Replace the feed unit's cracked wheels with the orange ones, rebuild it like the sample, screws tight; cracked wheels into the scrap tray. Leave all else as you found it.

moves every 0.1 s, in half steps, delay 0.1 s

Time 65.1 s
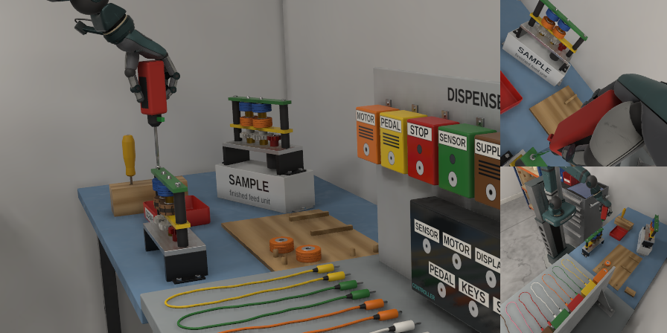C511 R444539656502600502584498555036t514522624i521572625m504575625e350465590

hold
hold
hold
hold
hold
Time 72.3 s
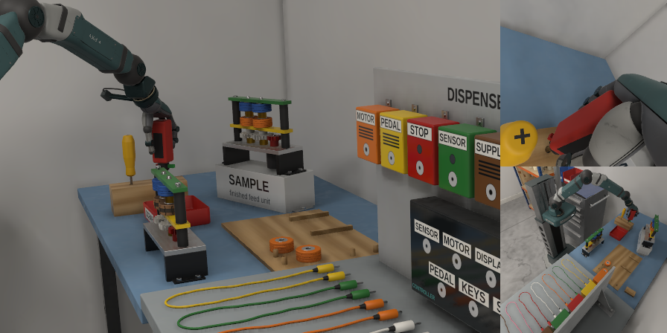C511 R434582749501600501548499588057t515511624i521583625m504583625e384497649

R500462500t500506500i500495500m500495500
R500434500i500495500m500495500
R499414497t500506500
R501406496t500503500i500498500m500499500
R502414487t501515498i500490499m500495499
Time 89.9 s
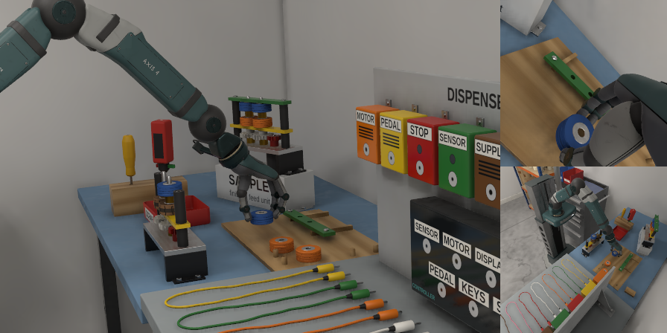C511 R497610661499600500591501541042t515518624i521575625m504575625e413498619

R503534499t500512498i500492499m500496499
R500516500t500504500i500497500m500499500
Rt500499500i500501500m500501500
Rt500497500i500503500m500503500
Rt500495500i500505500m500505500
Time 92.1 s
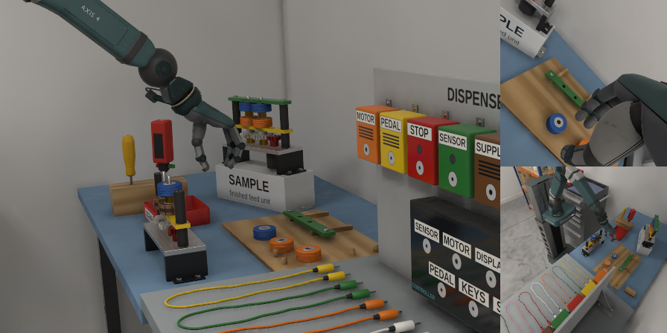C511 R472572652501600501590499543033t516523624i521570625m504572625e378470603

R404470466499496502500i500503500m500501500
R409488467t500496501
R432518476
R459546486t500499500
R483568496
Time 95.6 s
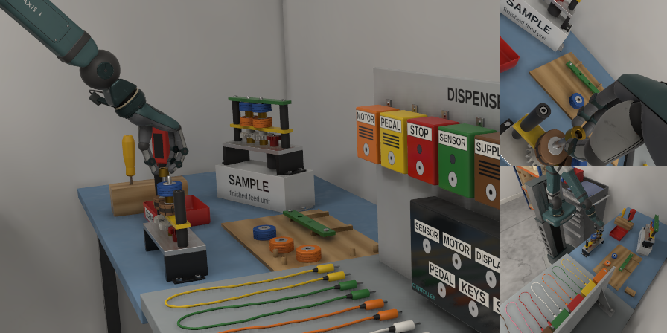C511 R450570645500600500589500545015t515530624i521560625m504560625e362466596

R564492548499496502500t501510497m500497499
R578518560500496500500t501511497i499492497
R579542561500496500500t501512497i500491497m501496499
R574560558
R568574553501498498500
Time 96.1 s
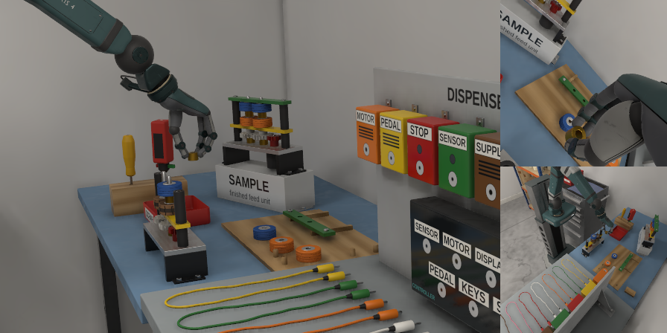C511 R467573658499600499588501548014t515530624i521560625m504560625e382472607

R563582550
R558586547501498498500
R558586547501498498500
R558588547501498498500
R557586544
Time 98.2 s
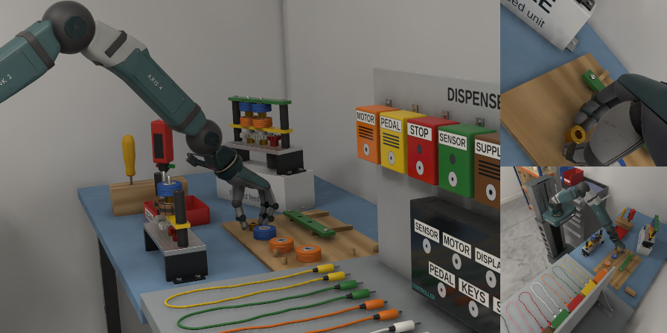C511 R492614677500600500586500550033t515523624i521571626m504571625e412502626

R490438490
R476420481t500493500
R461414469500502500500i500502500
R448418460
R444420457
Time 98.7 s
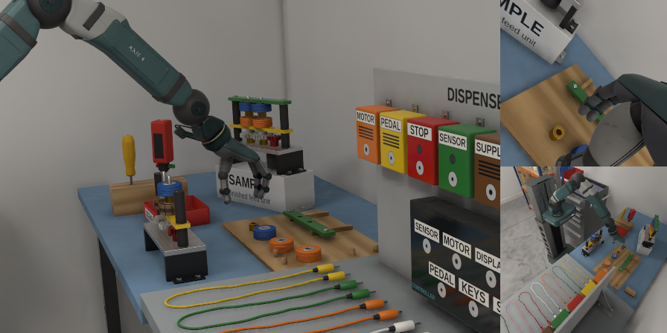C511 R483592670500600500587499549060t515509624i521584625m504585625e401487619

R444418457499502502500
R445418456
R444420455499502502500
R439428451
R432440447499502502500
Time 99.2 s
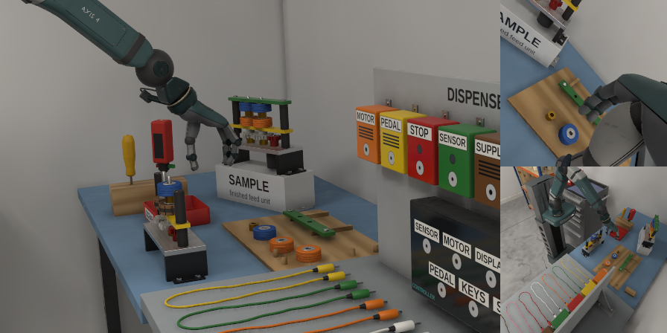C511 R469573659501600500588499548060t515509624i521584625m504585625e380472606

R424458441499504502500
R421478439
R432498447499504502500
R449518458
R472548476499502502500
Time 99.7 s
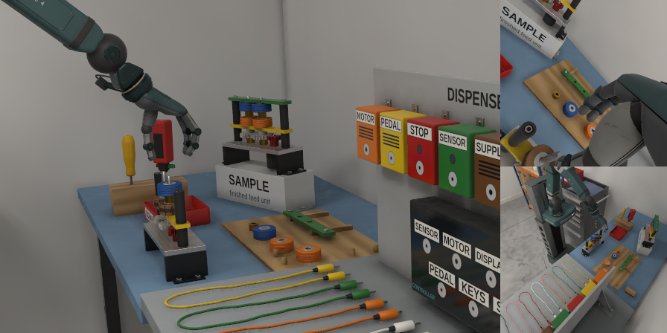C511 R449570644500600500589500545060t515509624i521584625m504585625e362466596

R491572492
R498584499
R500578500t500501500
R500560500t500506500i500497500m500499500
R500540500t500502500i500498500m500497500
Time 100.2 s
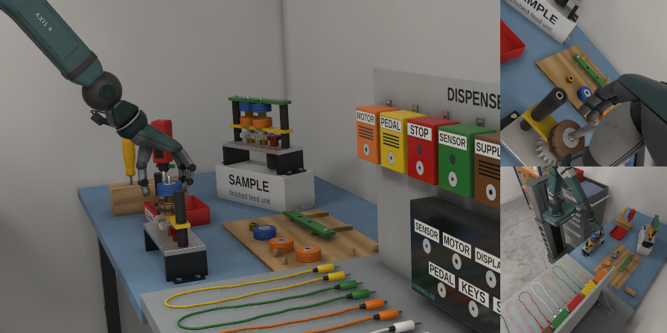C511 R449589644500600500589500545057t515512624i521583625m504584625e373469602

R500522500t500506500i500496500m500498500
Rt500499500i500499500m500498500
Rt500499500
Rt500505500i500494500m500494500
Rt500512500i500488500m500488500
Ri500488500m500488500
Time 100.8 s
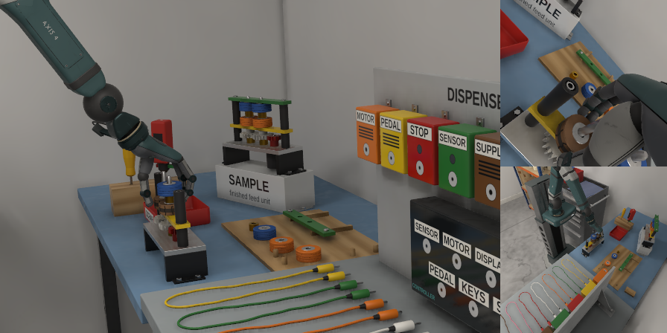C511 R449591644500600500589500545045t515517624i521576626m504577625e376469603

Rt500501500i500499500m500501500
Rt501508498i500496498m500502499
Rt501514497i500493498m500500499
Rt501516497i499490498m500496499
Rt501516497i499488498m500494499
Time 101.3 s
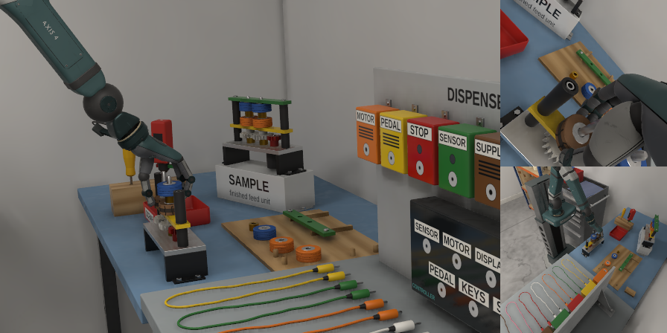C511 R449591644500600500589500545043t515518624i522576625m504576625e376469603

hold
hold
R500482500
R500460500
R500428500
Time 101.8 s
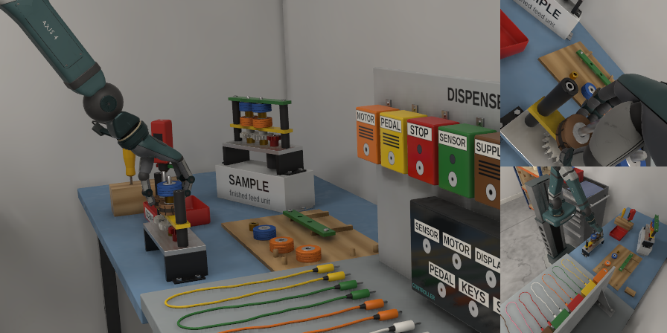C511 R449588644500600500589500545042t515518624i521575625m504575625e373468601

R500408500
R500406507500498500500
R500420522500494500500
R501454556500488500500
R499488587500482500500
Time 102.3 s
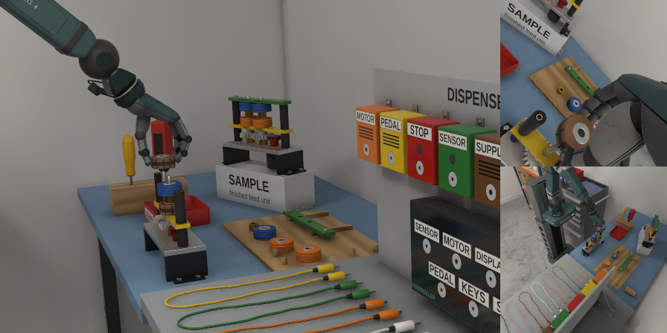C511 R449567647500600500588500548042t515518624i521575625m504575625e361466596

R497510604500480500500
R495520610500478500500
R495536608500480500500
R495552603502482501500
R494566598503484499500
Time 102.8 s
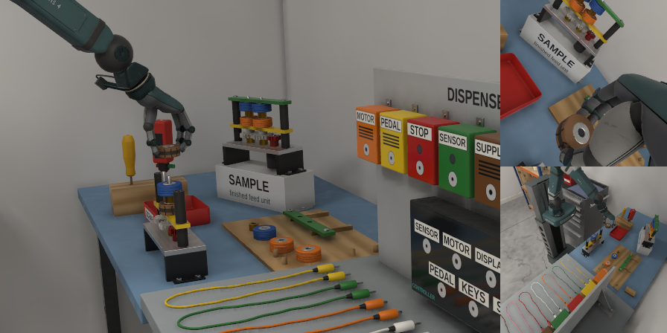C511 R449572674500600499577501563042t515518624i521575625m504575625e374470609

R494572590503486499500
R495574589503488499500
R496576587503488499500
R496576584501488498500
R494574576500490500500
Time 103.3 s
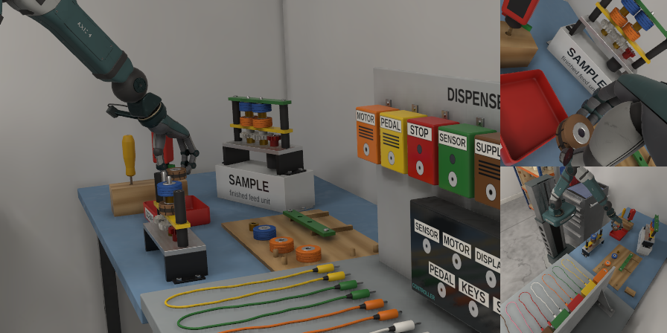C511 R449591697500600500569500572042t515518624i521575625m504575625e386482628

R497562551500494500500
R498546525
R497524508
R496508502501500498500
hold
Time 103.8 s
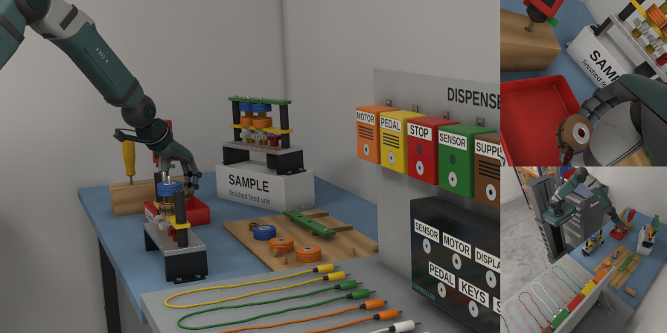C511 R448603707500600500566501575042t515518624i521575625m504575625e391489635

hold
R494494513500498500500
R484490528500494500500
R472486544500490500500
R468486554500490500500
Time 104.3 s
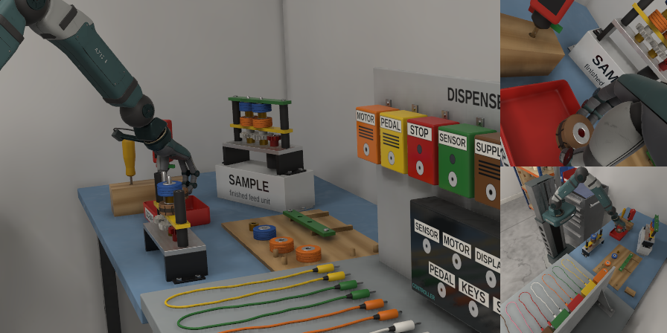C511 R446602711500600500564500577042t515518624i521575625m504575625e389489637

R474500542500492500500
R484516523
R493516510
R498504503501500498500
hold
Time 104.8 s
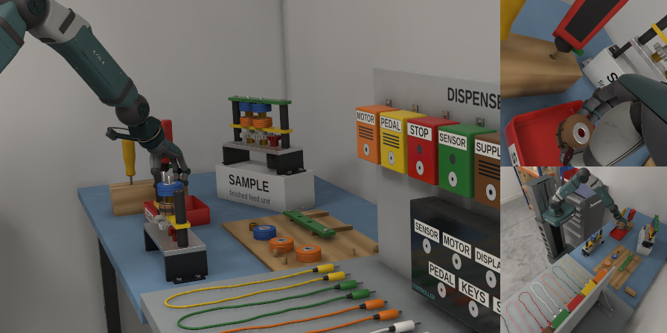C511 R442603719500600500560500580042t515518624i521575625m504575625e388491640

R498500499500500500500
R500502500
R502514501
R504530501
R504546501
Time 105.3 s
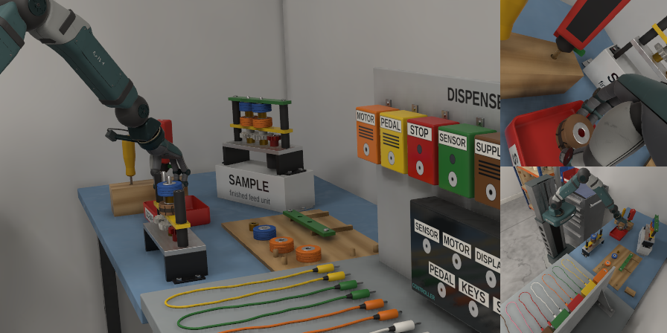C511 R441605719500600500560500580042t515518624i521575625m504575625e389493642

R502554501
R500546500
R500530500t500512498i500491499m500497499
R501512498t500504500i500497500m500499500
R499504497t500499500i500501500m500501500
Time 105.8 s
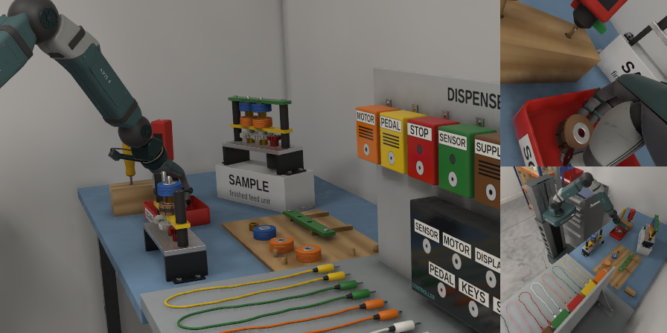C511 R442616719500600500560500580043t515518624i521576625m504575625e392499645

Rt500497500i500503500m500503500
Rt500496500i500505500m500505500
hold
Rt500497500
hold
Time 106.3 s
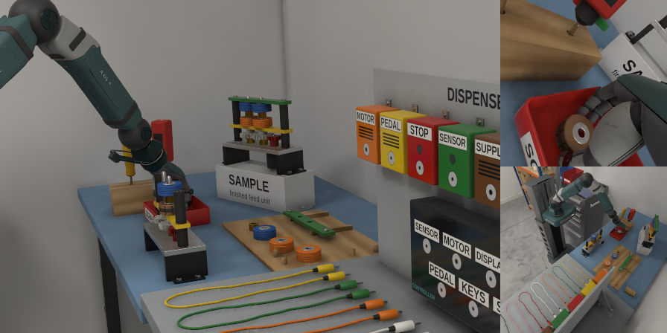C511 R442616719500600500560500580053t515513624i521581626m504581625e392499645

hold
hold
R500484500t500497500i500503500m500504500
R500464500
R504442493500502500500
R513432485500504500500
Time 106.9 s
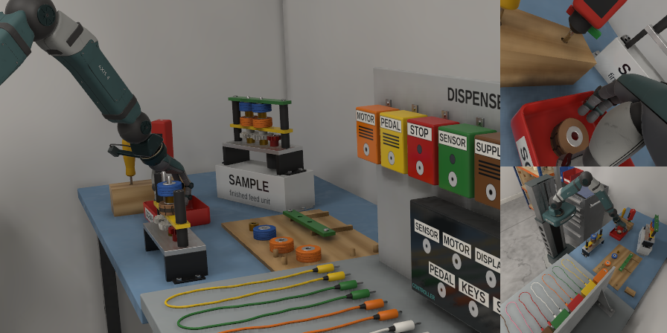C511 R443607718500600500560500580059t515510624i521584626m504584625e390495642

R530448463500508500500
R550470440500514500500
R563484425500518500500
R568488418500520500500
R567490415500520500500
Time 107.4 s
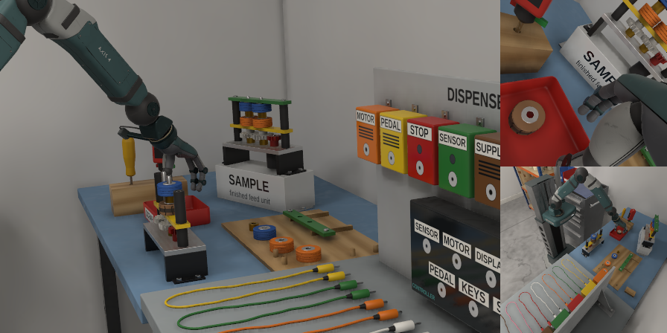C511 R455601703500600501570500571059t515510624i521584626m504584625e392488632

R570492415498520499500
R571492413498520499500
R571492413500520500500
R570492415500520500500
R570492415499520502500
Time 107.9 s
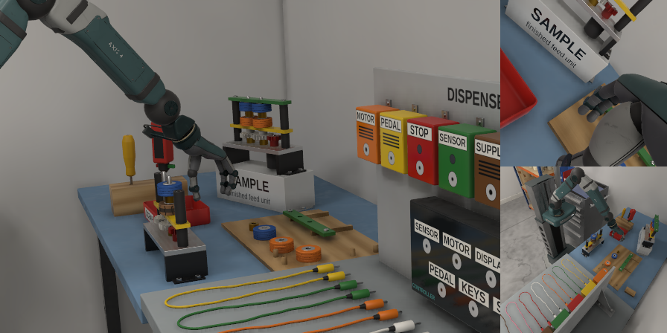C511 R473598680500600501582500557059t515510624i521584626m504584625e398486623

R571492413500520500500
R570496412500520500500
R568504414498520499500
R568510414498518499500
R568516414498518499500
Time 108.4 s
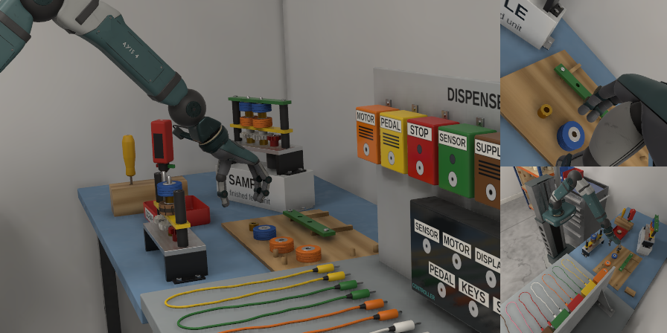C511 R492599655500600500592500539059t515510624i521584626m504584625e405488615

R567522415500518500500
R564526420500518500500
R557528427500516500500
R539530449
R519530472499504497500
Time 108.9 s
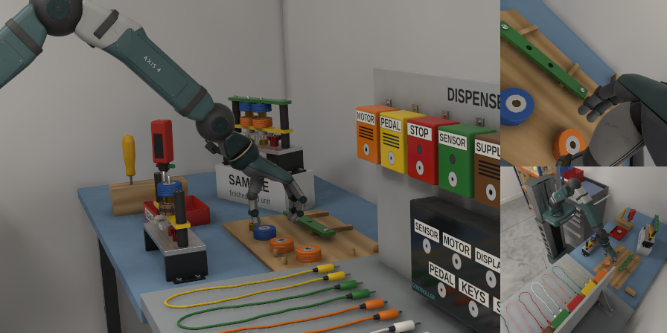C511 R506606639499600500596501527059t515510624i521584626m504584625e414495609

R507520490
hold
R501500498500500500500
hold
R500502500
R498512499
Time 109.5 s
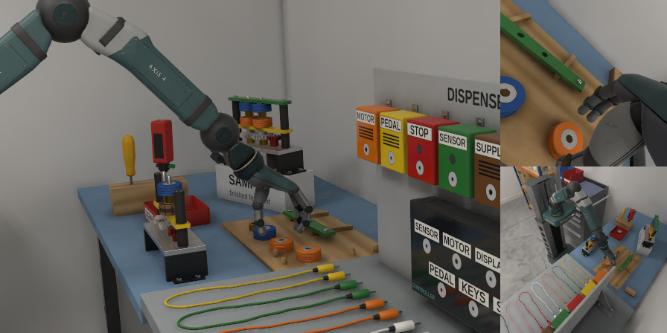C511 R506608638500600500596500527059t515510624i521584626m504584625e416497609

R499524497t500501500
R501530498t501506500i500497500m500498500
R501530498t500502500i500498500m500497500
R500518500t501506500i500496500m500498500
Rt500499500i499500500
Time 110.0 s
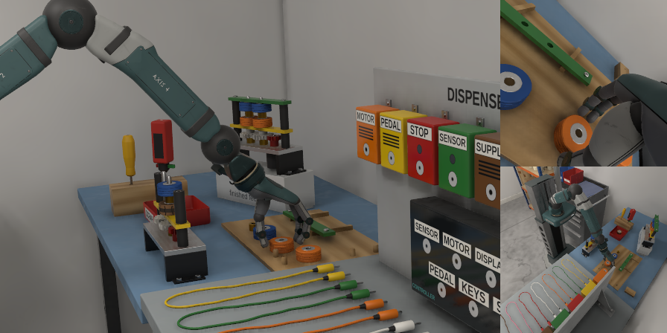C511 R506615637500600500596500527054t515513624i521581626m504582625e418501609

hold
Rt500505500i500494500m500494500
Rt500511500i500488500m500488500
Rt500511500i500488500m500488500
Rt500501500i500499500m500501500
Rt501508498i500496498m500502499
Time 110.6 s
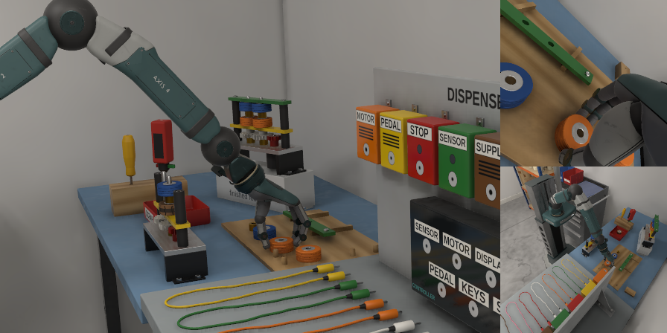C511 R506615637500600500596500527043t515516625i521575626m504574626e418501609

Rt501515497i500493498m501500499
Rt501516497i500490498m501496499
Rt501515497i500488498m500494499
Ri499487498
Rt502515497
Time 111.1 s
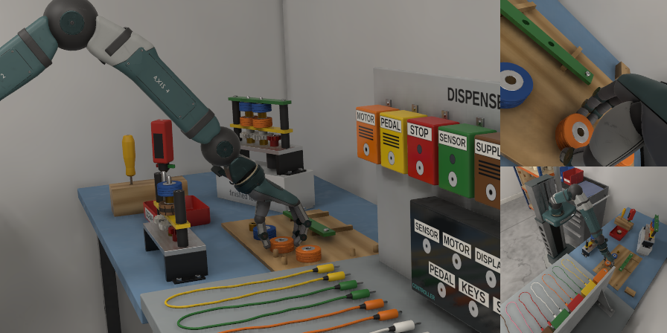C511 R506615637500600500596500527042t515519624i522576625m504576625e418501609

Ri499488498
R500496500
R500484500
R496466499
R484444502
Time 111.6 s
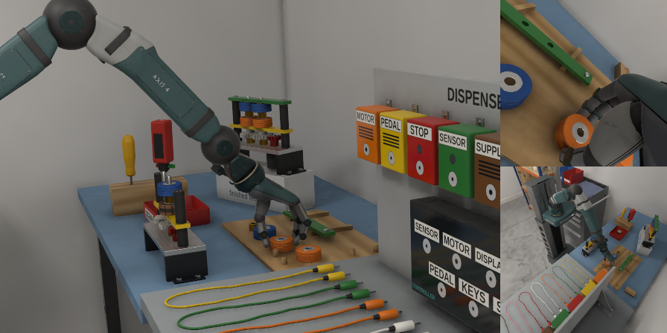C511 R506613637500600500596500527042t516518624i521576625m504575625e417498609

R472424503500498500500
R452418503500496500500
R436420505
R429422508499496502500
R428424509499494502500
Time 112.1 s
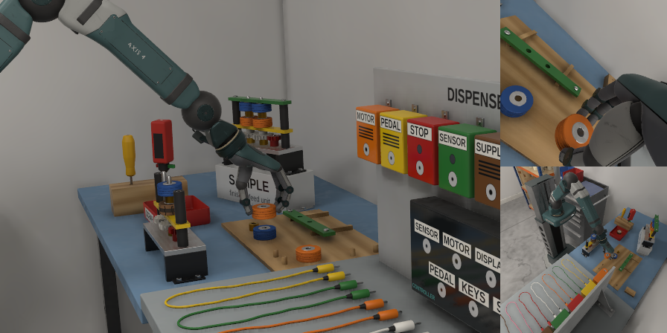C511 R495593638501600500596499529042t516518624i521576625m504575625e401482606

R431424509499494502500
R431424509499494502500
R428426509499494502500
R423432510500492500500
R413454511500490500500
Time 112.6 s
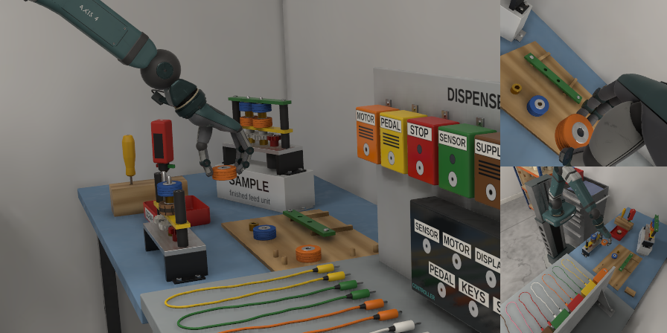C511 R476573641501600500594499535042t516518624i521576625m504575625e379470601

R403476511499490502500
R403492511501490503500
R412500513501490503500
R437508511499492502500t500516497
R464514507499494502500
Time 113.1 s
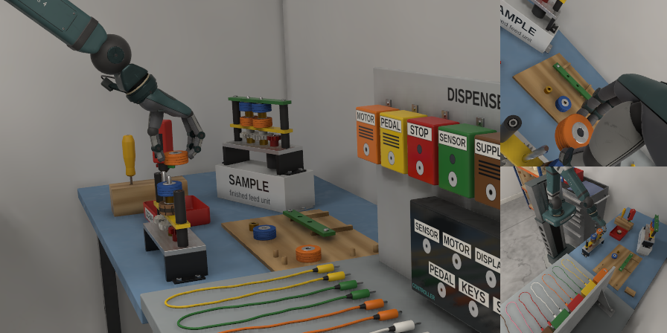C511 R452568643500600500590500543042t516518624i521576625m504575625e361466595

R484512506
hold
hold
R500500500
hold
R500508500
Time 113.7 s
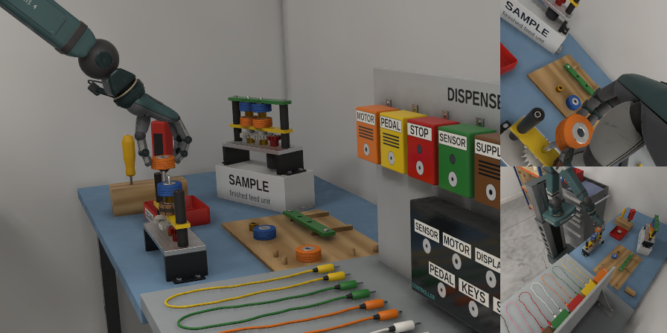C511 R449570644500600500589500545042t515518624i521576625m504575625e361466595

R498518499
R498524499
R500528500
R500540500
R500554500
